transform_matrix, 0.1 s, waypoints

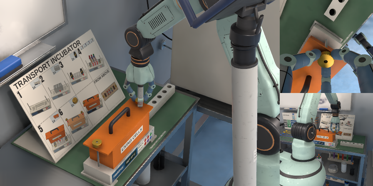R 426 10 943, 1 0 -100, -97 -25 -1, 22, tips 0 -19 147, 16 9 147, -17 9 147. Base. Camera -389 910 1884, 54 -59 -60, -74 -67 0
matrix: 0.252 -0.968 0.009 0.426 -0.968 -0.252 0.001 0.010 0.001 -0.009 -1.000 0.943; gripper: 0.022; thumb: 0.000 -0.019 0.147; index: 0.016 0.009 0.147; middle: -0.017 0.009 0.147
base: 0.000 0.000 0.000

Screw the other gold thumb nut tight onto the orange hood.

matrix: 0.256 -0.967 0.009 0.425 -0.967 -0.257 0.001 0.011 0.001 -0.008 -1.000 0.944; gripper: 0.008; thumb: 0.000 -0.018 0.146; index: 0.014 0.008 0.146; middle: -0.016 0.008 0.146
